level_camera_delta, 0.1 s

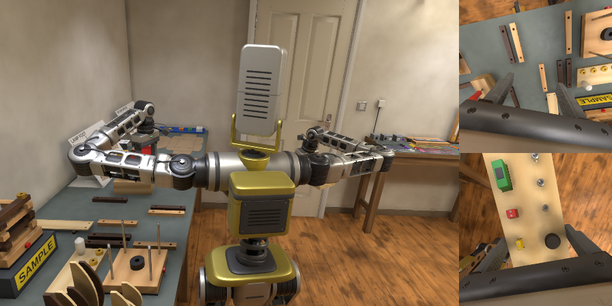R 367 540 1253, -16 96 25, 85 0 53, 100. L -307 443 1042, 0 100 0, -38 0 -92, 76. Base. Camera 742, 2 35 94, 100 -5 0

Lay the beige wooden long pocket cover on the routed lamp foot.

R500498500500500500489 L472513507500467500500 B500500500
